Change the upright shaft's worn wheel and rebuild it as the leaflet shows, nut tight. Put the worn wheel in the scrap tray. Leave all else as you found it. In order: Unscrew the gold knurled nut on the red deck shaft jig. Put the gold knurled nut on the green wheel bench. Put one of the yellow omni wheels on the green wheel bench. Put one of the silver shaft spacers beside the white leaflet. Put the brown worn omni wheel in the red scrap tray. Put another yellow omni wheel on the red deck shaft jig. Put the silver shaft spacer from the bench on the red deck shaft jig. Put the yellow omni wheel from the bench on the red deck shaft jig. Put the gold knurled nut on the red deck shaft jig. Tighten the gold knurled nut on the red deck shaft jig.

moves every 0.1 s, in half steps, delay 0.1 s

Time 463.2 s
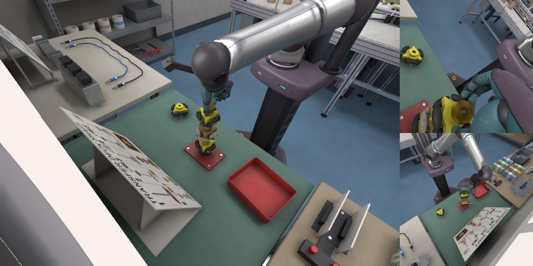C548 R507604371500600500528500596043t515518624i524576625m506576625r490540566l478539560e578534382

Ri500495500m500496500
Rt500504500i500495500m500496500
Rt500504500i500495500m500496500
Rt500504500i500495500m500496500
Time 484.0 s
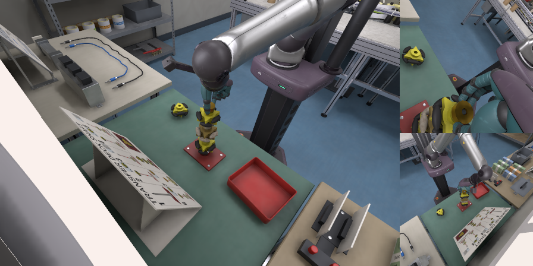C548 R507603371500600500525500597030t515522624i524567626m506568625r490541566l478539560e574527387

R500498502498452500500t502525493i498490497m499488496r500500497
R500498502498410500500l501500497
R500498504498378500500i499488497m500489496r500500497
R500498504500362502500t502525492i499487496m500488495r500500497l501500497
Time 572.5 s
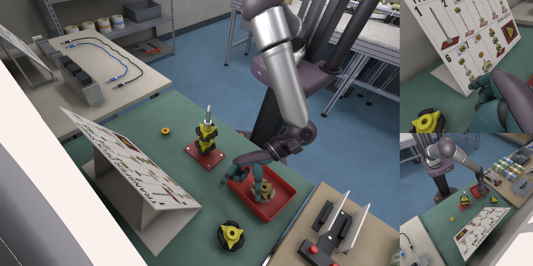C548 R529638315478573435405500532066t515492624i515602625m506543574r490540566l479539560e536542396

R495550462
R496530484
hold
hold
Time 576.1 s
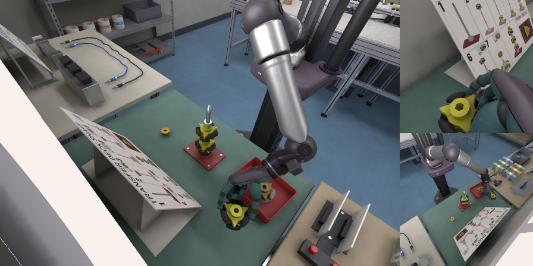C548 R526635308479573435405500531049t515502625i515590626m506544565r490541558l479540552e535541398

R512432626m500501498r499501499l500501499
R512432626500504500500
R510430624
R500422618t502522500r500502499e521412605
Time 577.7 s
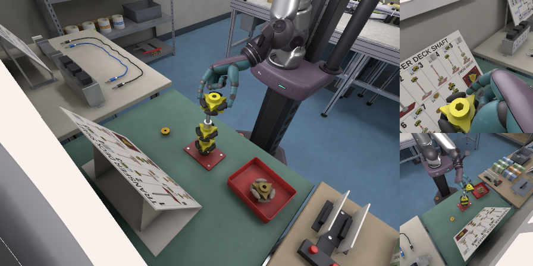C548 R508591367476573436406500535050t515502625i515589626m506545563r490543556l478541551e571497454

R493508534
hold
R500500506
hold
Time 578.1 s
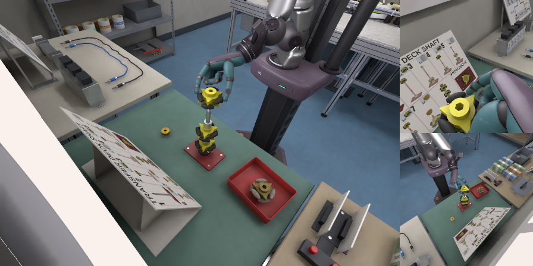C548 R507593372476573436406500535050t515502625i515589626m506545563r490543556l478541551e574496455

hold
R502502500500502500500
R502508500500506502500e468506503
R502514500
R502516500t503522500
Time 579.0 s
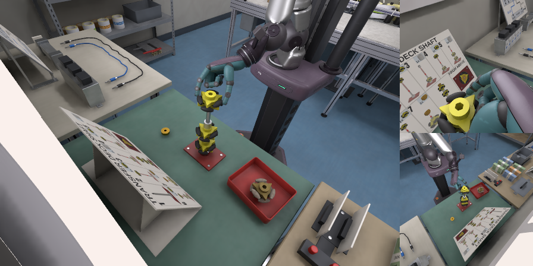C548 R507595372474573437407499537050t516502625i515589626m506545563r490543556l478541551e567498455

hold
R500512504500498500500
R500522504
R500530504t500522499
R500530502
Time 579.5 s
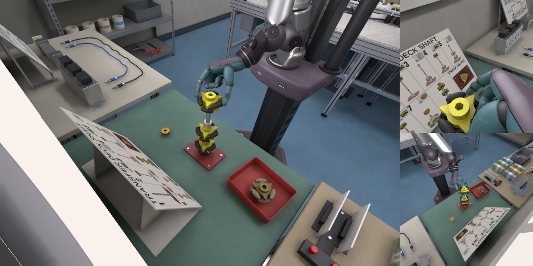C548 R507597372474573437407499537050t516502625i515589626m506545563r490543556l478541551e565498454

R502540502
R502550502
R502554502
R500552502500500500500
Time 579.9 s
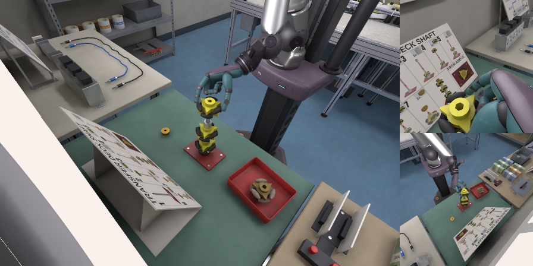C548 R507603372474573437407499537050t515502625i515590626m506545563r490543556l478541551e556501453

R500540502
R502528504
R502514502
R502506504
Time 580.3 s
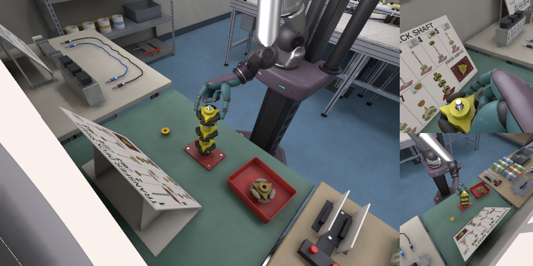C548 R507611372474573437407499537050t515502625i515589626m506545563r490543556l478541551e545506450

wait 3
Rt500511500i500489500
R500498502t499500500i499500500
Rt500498500i500502500
R502496504t500496500i500504500
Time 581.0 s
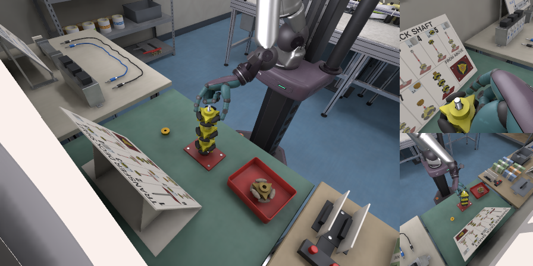C548 R507612372474573437407499537053t516500624i515591626m506545563r490543556l478541551e545506450

R506490514t500492500i500509500m500499503r500499502l500499502
R513482528m500500506r500500504l500499504
R522476555m500500506r500499505l500499503e571466536
R530474575m500500506r500499503l501499505e601458541
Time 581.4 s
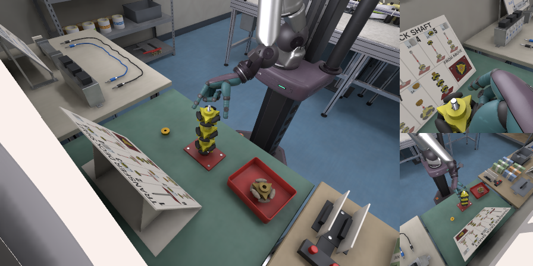C548 R509609376474573437407499537065t516492624i515600625m506544568r490542560l478540554e550503452

R528472575m500499505r500497504e619456534
R522472559m500499504l501499504
R513478534r500499503l500500502
Rr500500502
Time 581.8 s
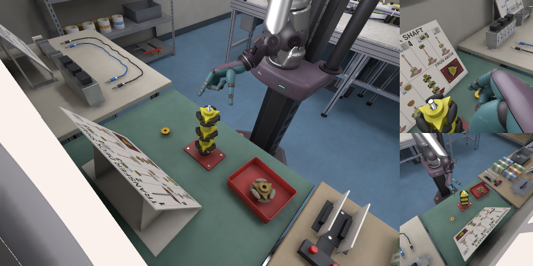C548 R512605386474573437407499537064t516492624i515600625m506543574r490540564l479539559e569497457

Rr500500502
Rt499501500
R500500502
hold
Ri501501500m500500501
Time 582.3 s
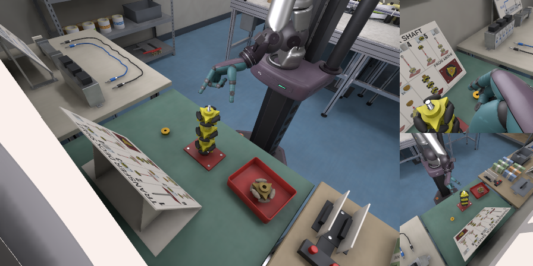C548 R513605387474573437407499537063t515493624i515600625m506543574r490540566l478539559e571497456

Rt500498500i503502500m499501512
Rt500497499i506504499m499514534
Rt500496499i507505499m499544547
Rt500497499i506505499m501557536
Rm501546516
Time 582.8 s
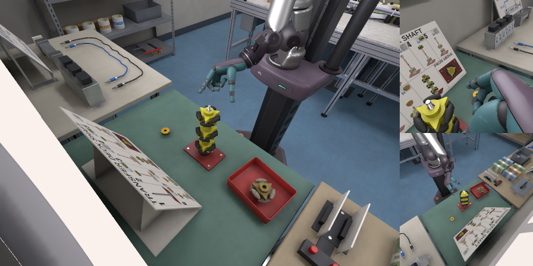C548 R513605387474573437407499537075t515490624i521602625m505558610r490540566l478539559e571497456

Rm501525502
hold
hold
hold
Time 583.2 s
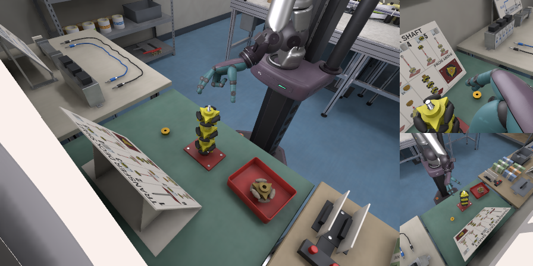C548 R513605387474573437407499537096t515488623i524605625m506606626r490540566l478539559e571497456

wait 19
R490502514506494500500t500506502i500497501m500496500
R477506525512488500500t500516502i500488501m500488500
R461512543520478501500t500515501
R448518554526472503500i500491499m500489499
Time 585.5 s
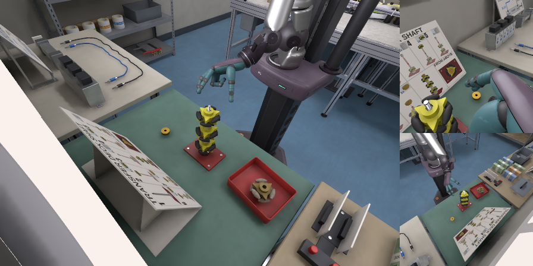C548 R511605388476575438406498534091t515495625i524599626m506601626r490540566l478539559e572497457

R438526556530468503500t500507499i500492499m500489500
R434534550530466503500t500511500i500490500m500488500
R431542536532464501500t500511500i500488500m500488500
R429550524532464501500t500504500i500495500m500495500
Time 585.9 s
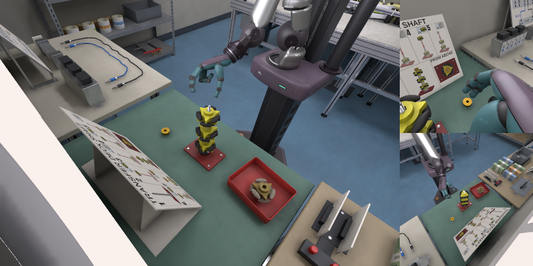C548 R501610397486584448401492514058t515511625i524584626m506584625r490540566l478539559e565499462

R428558510532466503500t500502500i500495500m500495500
R426564500532466503500t500499500i500499500m500499500
R426566496532466503500t501507499i500495499m500496499r500501499l501500499
R426566494532464503500t500502500i500498500m500498500r500501500l501500500
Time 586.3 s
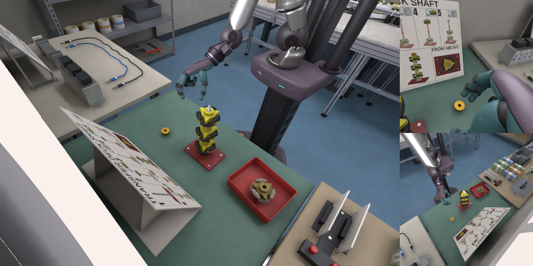C548 R489620399494592462401491493049t515514625i524578625m506579625r490540566l478539559e549505463

R428566492532464503500t501510499i500494500m500494499r500501499l500500499
R428566492532464503500t500499500i500501500m500501500r500500501l500500501
R428566492532466503500i500502500m500502500
R430566492532466503500
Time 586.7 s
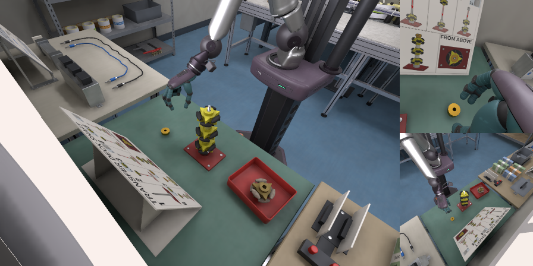C548 R477632399500598479405493471040t515520624i524575625m506576625r490540566l479539559e536512455

R432568492532466503500
R438572494530468503500
R454570497522478503500
R474564499512488502500
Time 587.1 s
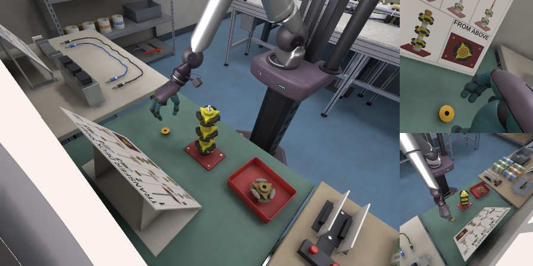C548 R466643398501600497412499453045t515517624i524577625m506577625r490540566l479539560e527520445

R490542500
R498522500502498502500
hold
hold
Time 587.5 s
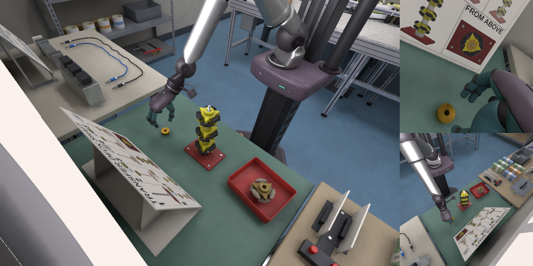C548 R464650398500600500414500450045t515517624i524577625m506578625r490540566l479539560e523524444

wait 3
R502498500
hold
hold
R504512496
R506526490498500500500
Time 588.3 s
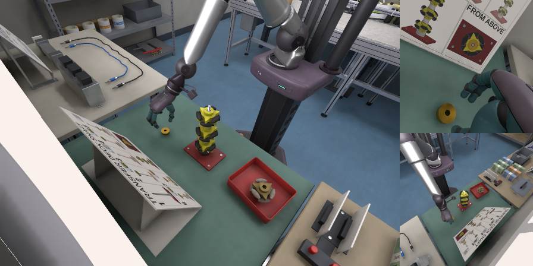C548 R464651398500600501414500449045t515517624i524577625m506578625r490540566l479539560e523524443

R508540486
R508546488e468538509
R506544492e470538509
R506538496e474534509
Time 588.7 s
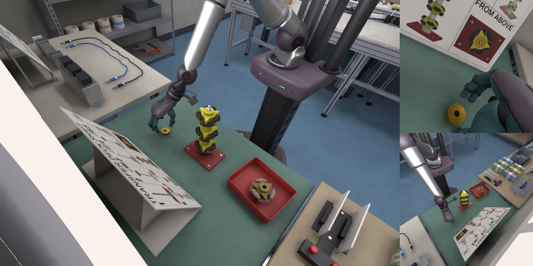C548 R465658395500600500414500449045t515517624i524577625m506578625r490540566l479539560e519530444

R502524500e484522504
Re490512502
hold
R502500500
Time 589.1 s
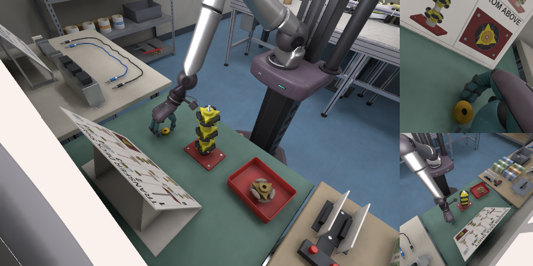C548 R465661395500600500414500449045t515517624i524577625m506578625r490540566l479539560e517532444

hold
hold
Rt500505500i500495500m500496500
hold
Ri500495500m500496500
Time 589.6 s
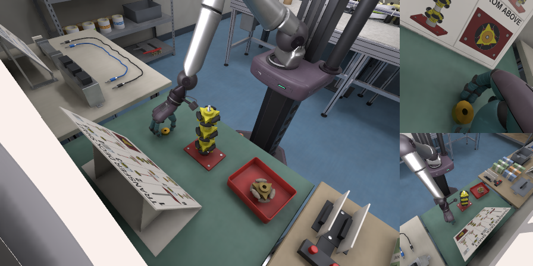C548 R465661395500600500414500449041t515519624i524574625m506575625r490540566l479539560e516533444

Rt500504500i500495500m500496500
Ri500495500m500496500
Rt500499500i500495500m500496500
Ri500495500m500496500
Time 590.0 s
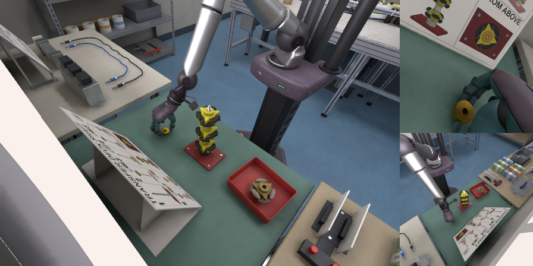C548 R465661395500600500414500449032t515523624i524568625m506570625r490540566l479539560e516533444

Ri500501500m500496500
Ri500501500m500496500
Rm500496500
Rt500505499i500496499m500499499
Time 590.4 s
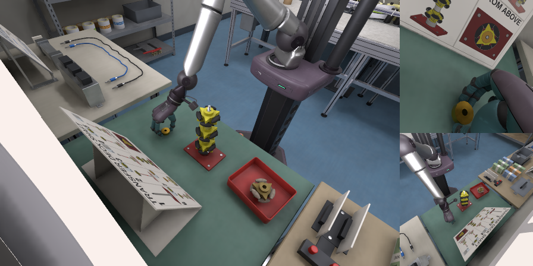C548 R465661395500600500414500449032t515520624i524568626m506566625r490540566l479539560e516533444

Rt500510499i499494499m500497499r500500497l500500498
Rt500511499i499494499
Rt501510498m500496498r500500497l501500497
R502486500t501512497i499494498m500495498r500500497
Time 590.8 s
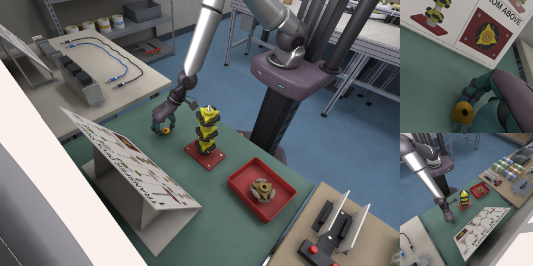C548 R465661395500600500414500449028t515522624i524566625m506566625r490540564l479539558e516533444

R502462500t501514497i499493498m500494498r500500497l501501498
R502430502500496500500r500500497l500500498
R500398502500492500500t501515497i499491498m500493498r500500497l500500498
R500376504500482500500t501516497m500492498l500500498
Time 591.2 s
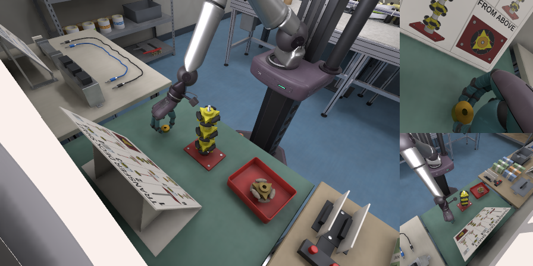C548 R465655395500600500414500449028t515523624i523566625m506566625r490540560l479540555e519529444

R502364502500472500500t502518496i499490497m500491497r500501497l500501498
R506358500500462500500t502520495i499489497m500491496l500501498
R514356494500456500500t502521494m500490496l500501498
R528358487500452500500i498489497r499501499
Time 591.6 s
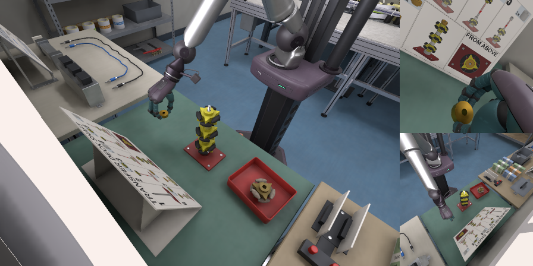C548 R466633395500600500423500436027t515523624i524565625m506565625r490541557l479541552e531516448

R547364475500452500500l500501499
R561372466500450500500
R573380458500452500500r500502499
R575394456500450500500
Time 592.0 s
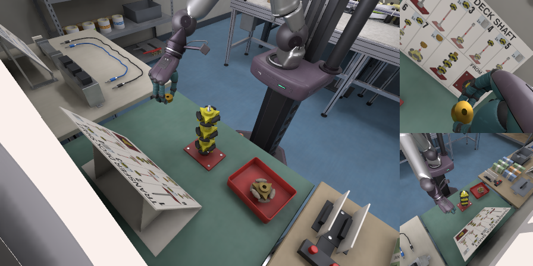C548 R473611391499600500444500417027t515523624i524565625m507565625r490542557l478542551e543508456

R573408458498450498500
R563428464498450498500
R551448472498450498500
R537468479500448500500
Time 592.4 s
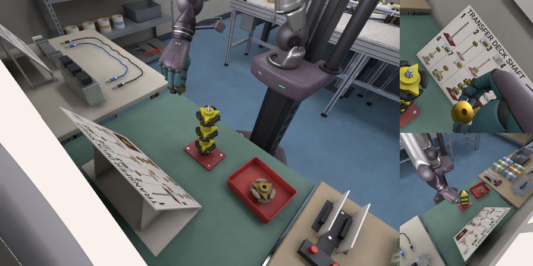C548 R485596384499600500472500404027t515523624i524565625m507565625r490543556l478542551e551503459

R526484487500448500500
R520494489500448500500
R518498491500450498500
R518498493498450498500
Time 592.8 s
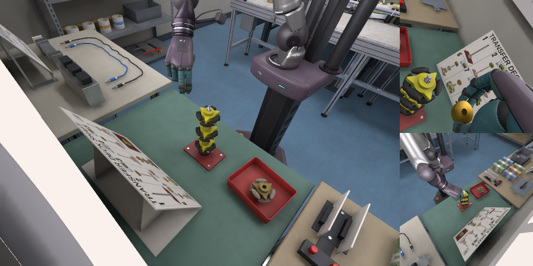C548 R489594381499600500501500400027t515523624i524565625m507565625r490543556l478542551e546506461

R518500493500450498500
R518500493500450500500
R518500491500450500500
R518500491500450500500
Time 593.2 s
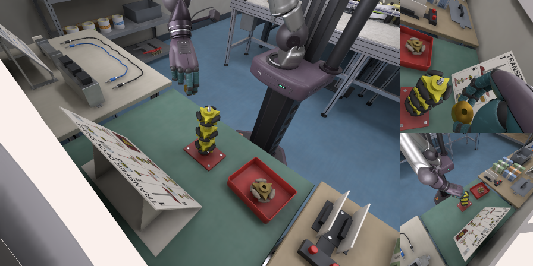C548 R491594380500600500526500403027t515523624i524565625m507565625r490543556l478542551e541509462

R518500491500450500500
R518500491500450500500
R518500493500450500500
R518500493500450500500
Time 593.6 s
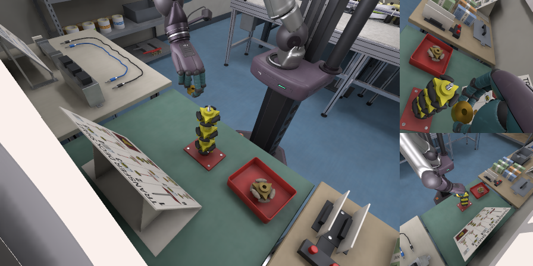C548 R494595378500600500552500415027t515523624i524565625m507565625r490543556l478542551e535513461

R518500491500450500500
R518500491500450500500
R518500491500450500500
R518500493500450500500
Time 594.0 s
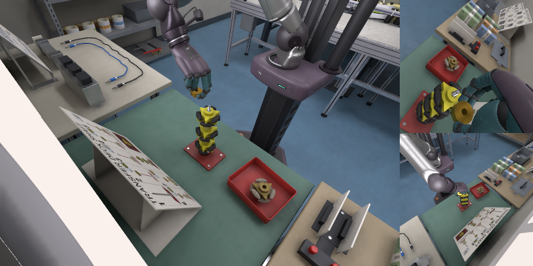C548 R497595377500600500574500433027t515523624i524565625m507565625r490543556l478542551e529518458

R518500493500450500500
R520500493500448500500t503521494
R518500491500450500500
R518500491500450500500
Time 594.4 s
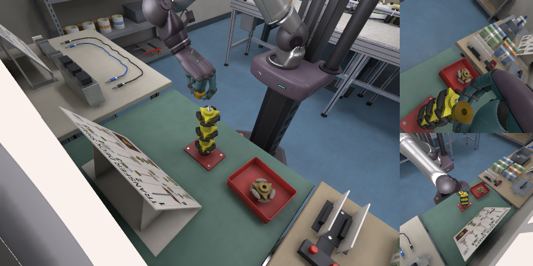C548 R500595375500600499590500457027t516523624i524565626m507565625r490543556l478542551e525522453

R518498491500450500500
R518498493500450500500
R518498491500450500500
R518500493502450500500
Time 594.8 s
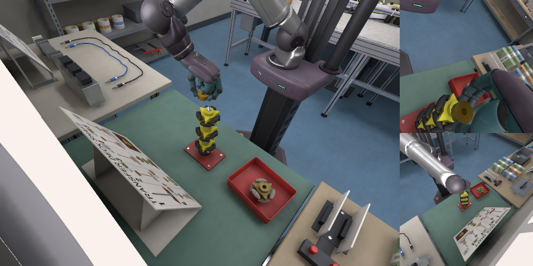C548 R502595373500600499599500484027t516524624i524566626m507565625r490543556l478542551e522525447

R518500493502450500500
R518500493500450500500
R518500491500450500500
R516504492500458500500
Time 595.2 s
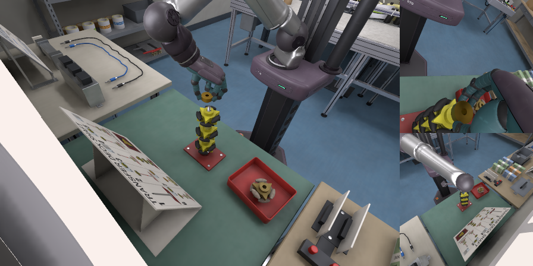C548 R505596372500600499599500516027t516524624i524566626m507565625r490543556l478542551e520529440

R512510494500468500500
R508514498500480500500
hold
hold
